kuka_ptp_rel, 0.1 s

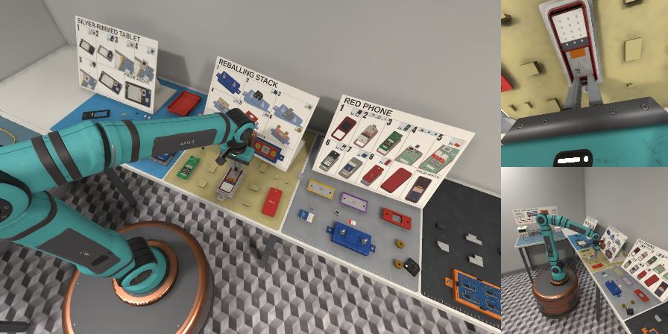R joints 15 -9 122 0 66 -27, 520 -125 29, 0 0 -100, -21 98 0, 13. Camera 108 -433 780, 49 29 -82, 58 -81 6

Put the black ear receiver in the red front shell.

PTP_REL {A1 -0.07, A2 -0.02, A3 0.03, A4 0.01, A5 0.05, A6 0.55}
GRIP(23.3)
